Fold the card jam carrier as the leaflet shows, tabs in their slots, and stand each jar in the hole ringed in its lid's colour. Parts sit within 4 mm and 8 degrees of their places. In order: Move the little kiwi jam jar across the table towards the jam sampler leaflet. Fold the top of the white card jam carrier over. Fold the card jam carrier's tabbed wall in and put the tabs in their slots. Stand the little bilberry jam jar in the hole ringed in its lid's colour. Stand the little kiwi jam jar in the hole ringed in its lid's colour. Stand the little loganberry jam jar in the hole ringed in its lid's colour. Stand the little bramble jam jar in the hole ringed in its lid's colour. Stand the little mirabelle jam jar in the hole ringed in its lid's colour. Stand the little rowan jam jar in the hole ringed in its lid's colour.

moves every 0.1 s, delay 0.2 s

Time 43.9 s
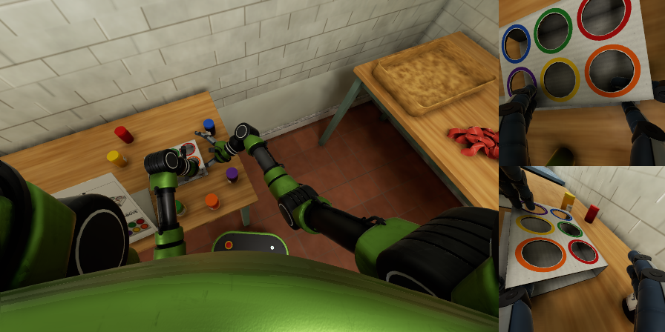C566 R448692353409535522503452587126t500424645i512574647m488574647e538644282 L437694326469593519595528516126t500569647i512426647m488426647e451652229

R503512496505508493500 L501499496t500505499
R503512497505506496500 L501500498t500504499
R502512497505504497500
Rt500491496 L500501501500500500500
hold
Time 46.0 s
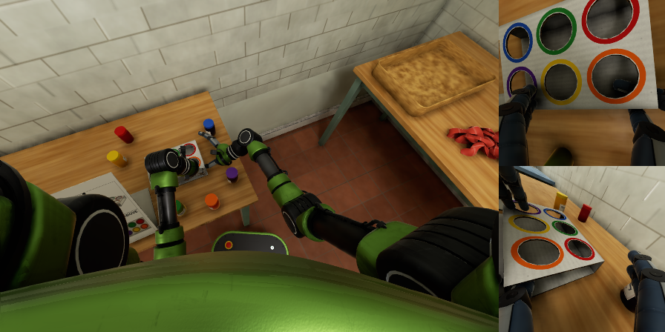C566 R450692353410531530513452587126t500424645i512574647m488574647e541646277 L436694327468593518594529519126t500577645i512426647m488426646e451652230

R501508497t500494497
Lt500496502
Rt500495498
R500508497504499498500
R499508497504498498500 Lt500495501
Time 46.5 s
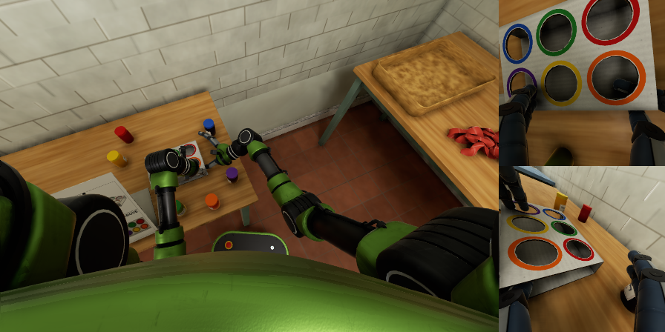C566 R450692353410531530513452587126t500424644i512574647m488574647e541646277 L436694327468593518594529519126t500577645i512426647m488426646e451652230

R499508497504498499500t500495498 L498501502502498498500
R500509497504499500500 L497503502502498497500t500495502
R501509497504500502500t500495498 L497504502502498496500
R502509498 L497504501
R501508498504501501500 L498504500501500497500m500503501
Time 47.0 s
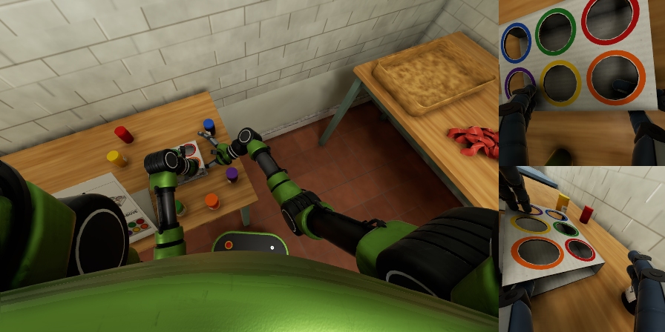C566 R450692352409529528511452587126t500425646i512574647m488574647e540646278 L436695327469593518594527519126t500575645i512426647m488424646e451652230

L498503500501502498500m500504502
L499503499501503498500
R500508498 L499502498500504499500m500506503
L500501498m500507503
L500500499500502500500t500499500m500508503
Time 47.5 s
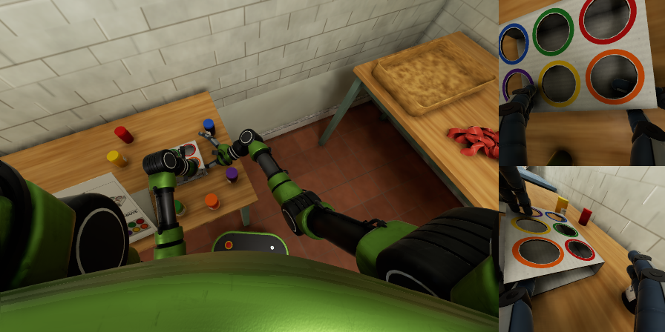C565 R450693352408527528513452587126t500425646i512574647m488574647e541646278 L436695327471594520595526517126t500573646i512426647m488422645e451652230

Rt500494497 L500500500t500502499m500507503
L500499500t500503499m500507503
L500498500500500500500t500503499
Rt500493497 Lt500503499
L500499500
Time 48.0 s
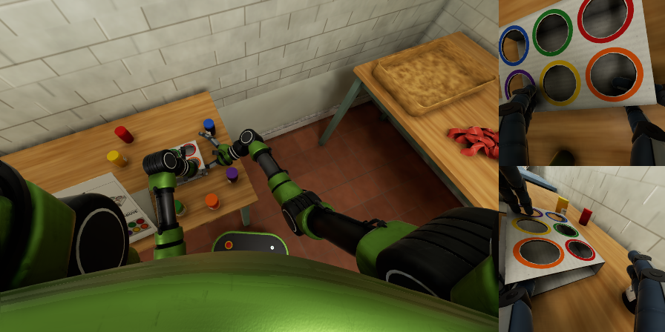C565 R450693352408527528513452587126t500426646i512574647m488574647e541646278 L436695327470593520595527515126t500573646i512426647m488425646e452652229

L500500500t500501500
L500502500500500498500
Rt500493496 L499503499501500496500t500499500m500503501
Lt500499500
Lm500503501
hold
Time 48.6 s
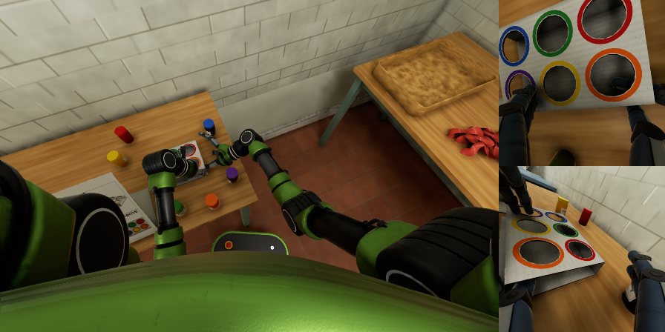C566 R450693352408527528513452587126t500425646i512574647m488574647e541646278 L436694327471594520595527515126t500576646i512426647m488427647e452652230

Rt500493497 Lm500503501
hold
Lm500503501
R499506498504499499500 L500503499500501498500
R498503499504496500500 L500503499500502498500m500502501
R498501500503493501500 L500503499500503498500
R498498500503492502500 Lm500503501
R503496500503493502500
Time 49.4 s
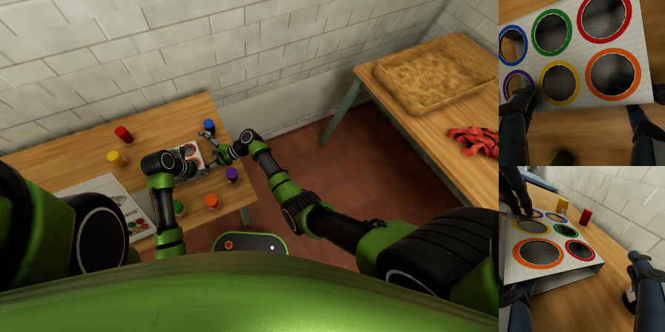C566 R450693352407526527512452587126t500425645i512574647m488574647e541645279 L436695326473594521596524514126t500575646i512426647m488426647e452652229

R510494500 L499502499m500504501
R519491501
R526489502501499499500t500501501
R531486503501499498500t500504502 Lm500504502
R532485503501500496500t500505503
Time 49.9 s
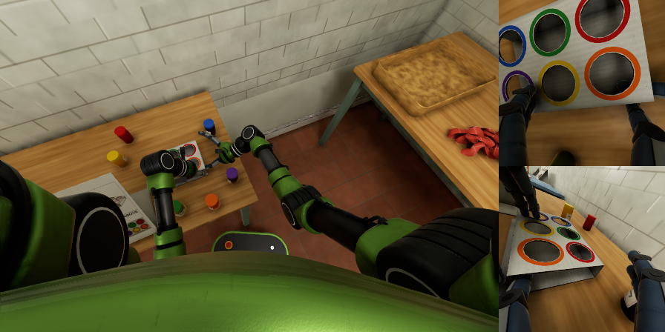C566 R452691352405523520506450587126t500419643i512574647m488574647e541644281 L436695326473594521596524512126t500575646i512426647m488425646e453652229

R526487503501500496500t500505502
R516492501 Lm500505502
R507496500
hold
hold
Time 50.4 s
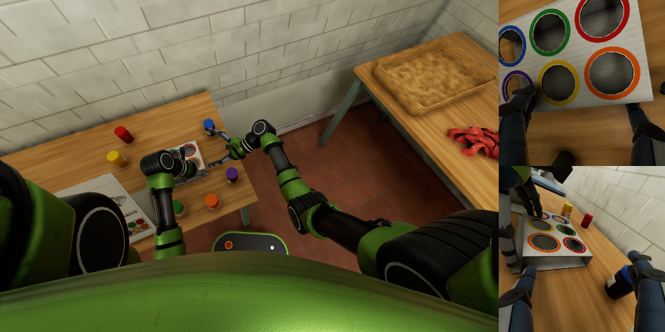C566 R463686354406527520504449586126t500424645i512574647m488574647e546646278 L436695326474594521596524512126t500575646i512426647m488425646e452652229

Lm500505502
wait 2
R499500500 Lm500505503
hold
Lm500506503
hold
Lm500506502
hold
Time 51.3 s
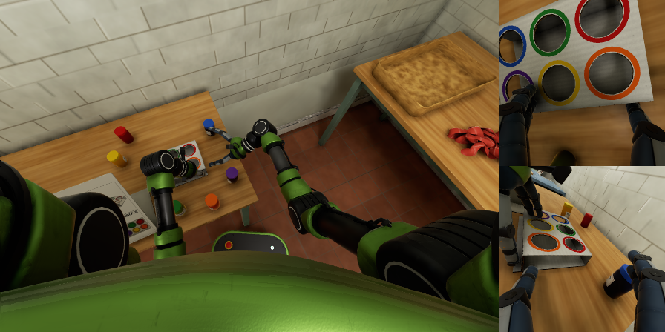C566 R464686354406527520504449586126t500425645i512574647m488574647e546646278 L436695326473594521596525512126t500575646i512426647m488426647e452652229

Ri500499500m500499500 Lm500506502
R501494499
R502485499499501500500t500501500 Lm500506502
R509476500497504499500t500504502i500498501m500498501 L500499498
R518471502494509499500t500516505i500488504m500488504 L502493496500500499500
R528473503491514498500t500504500i500496500m500496500 L503482494500500500500
R535477504489518498500t500501498i500497499m500497499 L504470492t500499500i500501500m500505501
R539481505488519498500t500503497i500495498m500495498 L508468497501501499500t500497501i500503501m500501500
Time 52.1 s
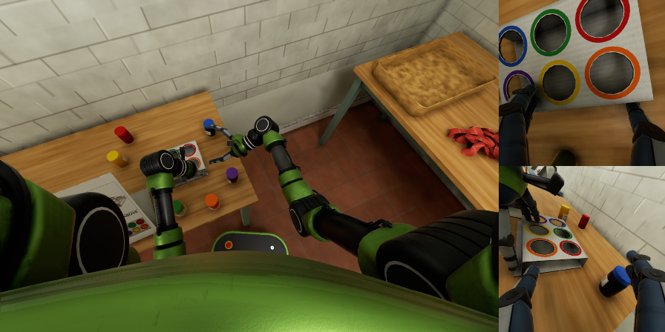C566 R466680354407529523507452587124t500430647i512571648m488571648e547647275 L436694325474594521596524512126t500575646i512426647m488427647e453652228

R540483505487520498500t500505501i500497501m500497501 L514474505503502498500t500487504i500510503m500506501
R540484505487520498500t500501499i500499499m500499499 L524481517504503497500t500493500i500507500m500503498
R540485505487521498500t500503499i500497499m500497499 L532483528506504496500t500495500i500501500m500498499
R540486504488521498500t500508499i500492499m500492499 L539483537508505494500t500496501i500503501m500502501
R539486502488521498500t500510499i500490499m500490499 L542482545510506493500t500501499i500500499m500501499
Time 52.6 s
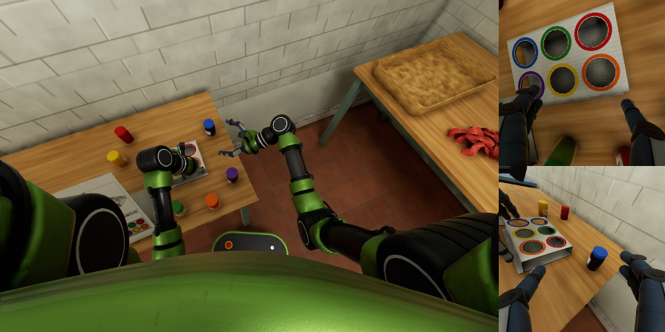C566 R481672357417537541529466590110t500437647i512564648m488564648e553651266 L441684326475594523597523511115t500566648i512433649m488435649e451652230

R539487499487520498500t500508500i500494500m500494500 L539483552511507492500t500493499i500509499m500509499
R538488496487520498500t500510501i500493501m500493501 L532485558511508492500t500494498
R538490494487520498500t500503500i500497500m500497500 L522487563512508492500t500492499i500508499m500509499
R537491491487521497500t500504500i500496500m500496500 L512490567512508492500t500491499i500510499m500510499
R537492489487521497500t500503499i500497499m500497499 L503493567512507492500t500490500i500510500m500511500
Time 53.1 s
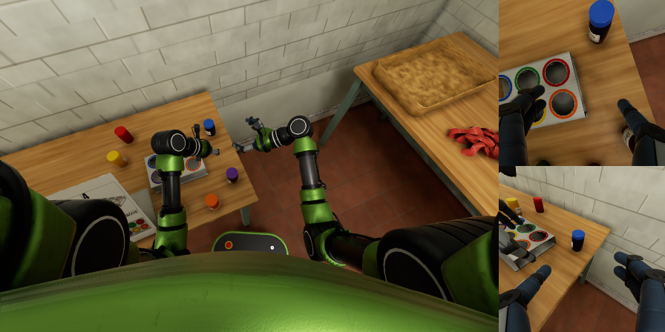C566 R497667358432549555553480583090t500447646i512554647m488554647e556653258 L456677345486592537599513505103t500561647i512440647m488440647e448654243

R536492486487521497500i500496500m500496500 L496496564510507492500t500496500i500501500m500501500
R536493483488521497500i500496500m500496500 L492497555509505494500t500491500i500507500m500508500
R535495481488521497500t500507500i500494500m500494500 L491498544507504495500t500497500i500504500m500503500
R535496478488521497500t500514499i500489500m500489500 L493499529505503497500i500504500m500504500
R534497476487520498500t500503500i500498500m500498500 L496499516t500496500i500503500m500504500
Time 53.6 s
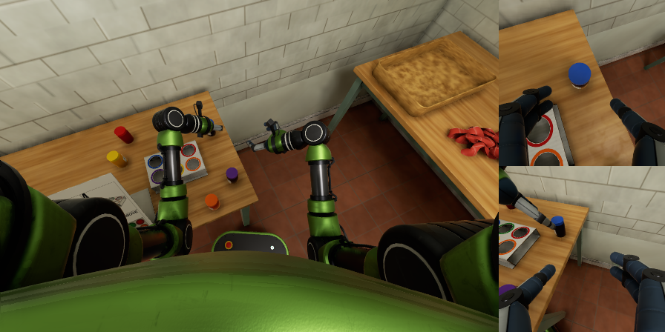C566 R513664354452562562574492566079t500452645i512549647m488549647e558654249 L458675372500587550600503497084t500550646i512448647m488450647e447653262

R534498474487520498500t500495500i500502500m500502500 L498499506502501499500t500486499i500510500m500511500
R534499473487520498500 Lt500496500i500503500m500503500
R533498473488520497500 Lt500504500i500499500m500497500
R531498475488519497500
R527499478489517497500
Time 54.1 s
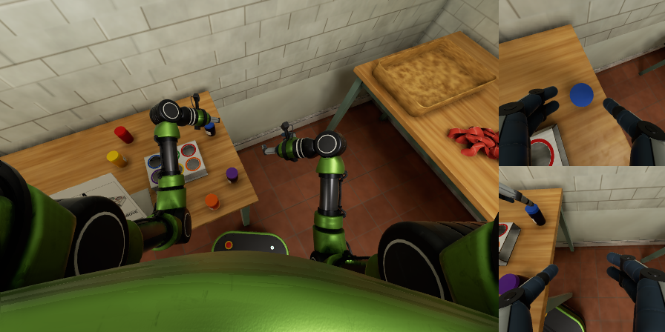C566 R527664345472574561590499544073t500455645i512545647m488545647e558654239 L456675380503584554600500494063t500539646i512458647m488460647e446652268

R523499482491514498500
R516500487494510499500
hold
hold
R501499498
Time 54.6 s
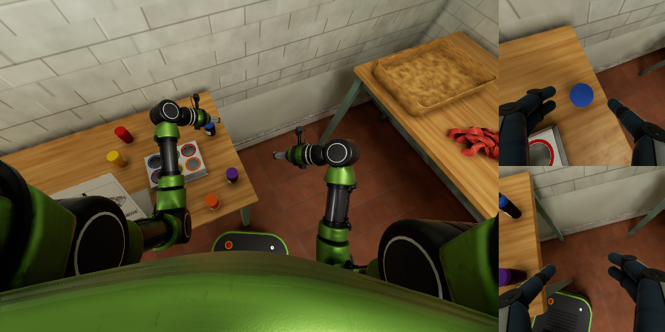C566 R538663337487583554597501523076t500453645i512546647m488546647e558653232 L456675380504584554600500494076t500547646i512454647m488454647e446652268

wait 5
L500499498
hold
hold
hold
L501507502
L501516504t500495500i500504500m500504500
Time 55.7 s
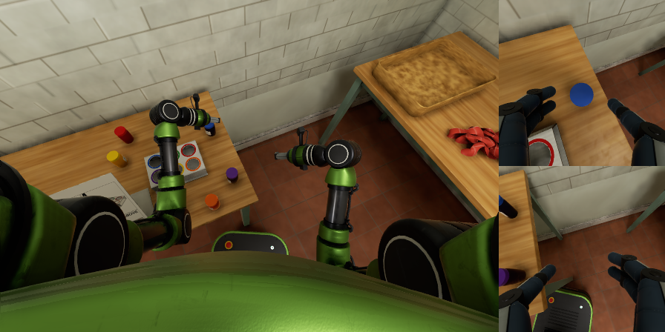C566 R539663336488584553598501521076t500453645i512546647m488546647e558653232 L456675379504584554600500494076t500547646i512454647m488454647e446652268

L502524507t500498500i500503500m500503500
L502529507t500496500i500505500m500505500
L501528507500500501500i500501500m500502500
L501525506t500492499i500506500m500506500
L501517504t500497500i500502500m500502500
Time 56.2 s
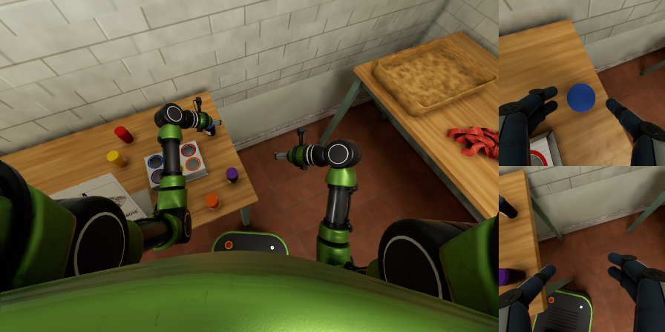C566 R539663336488584553598501521076t500453645i512546647m488546647e558653232 L457683382504584554600500494070t500544646i512457647m488457647e446652268

Lt500493499i500506499m500506499
Lt500502500i500500499m500499500
Lt500496500i500504500m500504500
Lt500489500i500511500m500511500
Lm500512500
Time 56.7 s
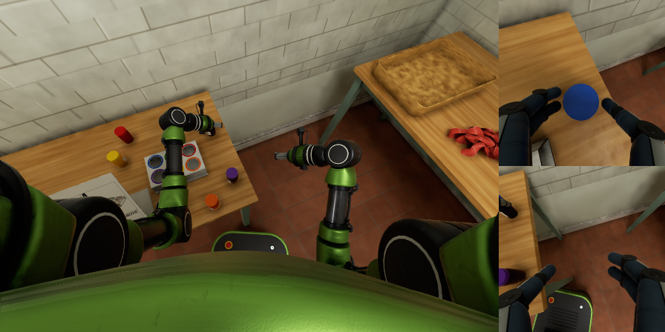C566 R539663336488584553598501521076t500453645i512546647m488546647e558653232 L457688383503584554600501494060t500539645i512462646m488462646e446652269

Lt500490500i500511500m500511500
Lt500495499i500503500m500504500
Lt500489496i500508498m500509498
Lt500481493i500514496m500515496
Lt500480493i500515496m500516495
Lt500479493i500517495m500518495
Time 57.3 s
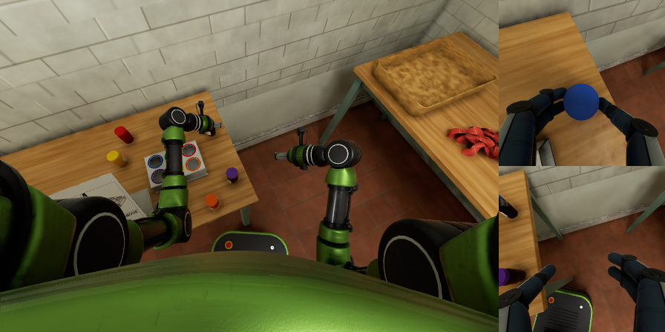C566 R539663336488584553598501521076t500453645i512546647m488546647e558653232 L457688383503584554600501494041t500529645i512471647m488470647e446652269

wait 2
L498490499m500518495
L496481499500498500500
L488473499500493500500
L479470498500487500500
L471474498499482500500
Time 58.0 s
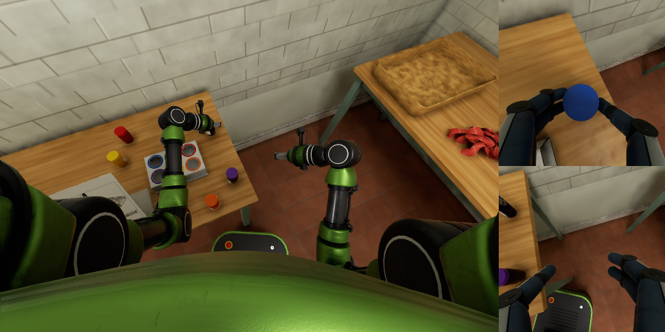C566 R539663336488584553598501521076t500453645i512546647m488546647e558653232 L456686383503584554600501494039t500527644i512472646m488471646e446652269

L466479498499479501500
L463484498499477501500
L462486498499476501500
L462486498500476501500
L461486497500476501500
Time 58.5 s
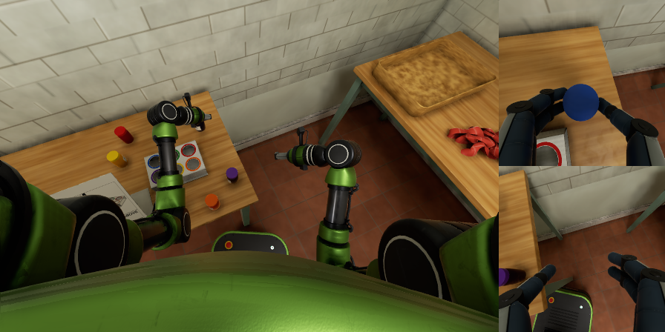C566 R539663336488584553598501521076t500453645i512546647m488546647e558653232 L447678383492585552599501514039t500527644i512472646m488471646e445652268

L461486497500476501500
L461486498499476501500
L463486498499477501500
L466487498499479501500
L472489498500482501500
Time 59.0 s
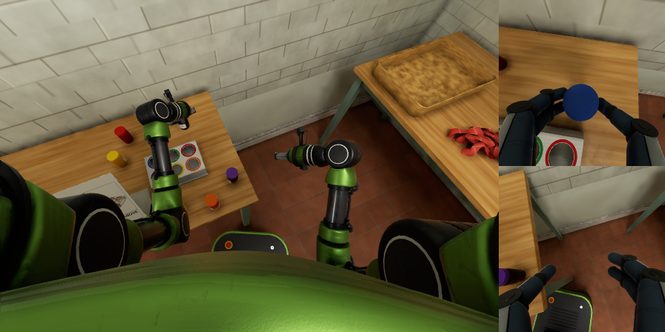C566 R539663336488584553598501521076t500453645i512546647m488546647e558653232 L429672382473585545587502549039t500527644i512472646m488471646e444652268

L478491499500486501500
L486494499500491501500
hold
hold
hold
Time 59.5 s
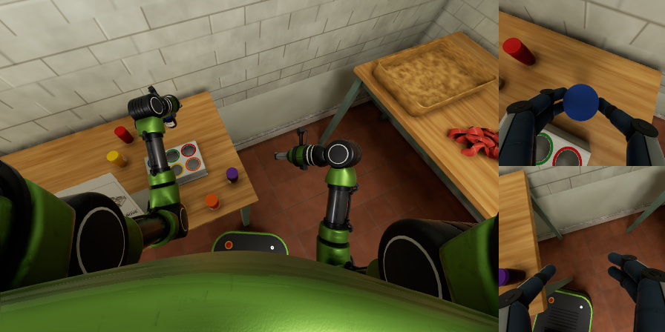C566 R539663336488584553598501521076t500453645i512546647m488546647e558653232 L418668382462585536573503568039t500527644i512472646m488471646e443651271

hold
B500499501
B501494508
B502485521
B504474536
